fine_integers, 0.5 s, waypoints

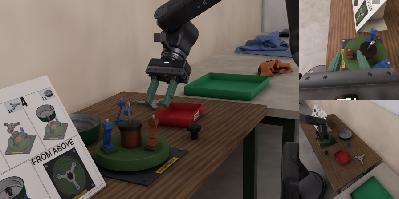R 486 78 165, 15 69 -71, 98 -21 0, 40. Base. Camera 174 1063 465, 31 -91 -27, -95 -31 -6
48565,7825,16543,-19723,-15887,-8152,4030,0,0,0

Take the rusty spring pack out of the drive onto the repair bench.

49111,10568,11911,-19805,-15807,-8176,4030,-2,17,1
